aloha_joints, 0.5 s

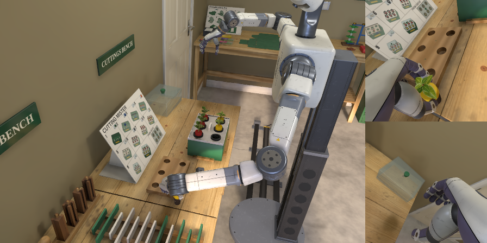R joints 101 85 -96 119 -108 64 -141, 500 -383 1181, 0 0 -100, 100 0 0, 65, tips 15 7 125, 21 87 125, 4 87 125, -12 88 122, -27 88 109. L joints 10 55 -18 65 104 -65 -67, 454 448 860, -14 -22 -97, -72 69 -5, 32, tips 15 -21 125, 24 -69 126, 6 -69 125, -10 -40 66, -21 -39 60. Torso joints 841. Base. Camera 227 1280 1771, 21 -81 -54, -96 -26 2
[0.177, 0.955, -0.306, 1.143, 1.814, -1.141, -1.171, 0.34, 0.015, -0.021, 0.125, 0.024, -0.069, 0.126, 0.006, -0.069, 0.125, -0.010, -0.040, 0.066, -0.021, -0.039, 0.060, 1.768, 1.478, -1.667, 2.075, -1.892, 1.123, -2.469, 0.68, 0.015, 0.007, 0.125, 0.021, 0.087, 0.125, 0.004, 0.087, 0.125, -0.012, 0.088, 0.122, -0.027, 0.088, 0.109, 0.841, 0.000, 0.000, 0.000]

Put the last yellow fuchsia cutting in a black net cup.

[0.176, 0.955, -0.306, 1.144, 1.814, -1.140, -1.170, 0.14, 0.016, -0.038, 0.121, 0.023, -0.059, 0.124, 0.006, -0.062, 0.123, -0.010, -0.040, 0.063, -0.021, -0.039, 0.057, 1.768, 1.479, -1.667, 2.076, -1.892, 1.123, -2.469, 0.68, 0.015, 0.007, 0.125, 0.021, 0.087, 0.125, 0.004, 0.088, 0.125, -0.012, 0.088, 0.122, -0.028, 0.090, 0.109, 0.841, 0.000, 0.000, 0.000]
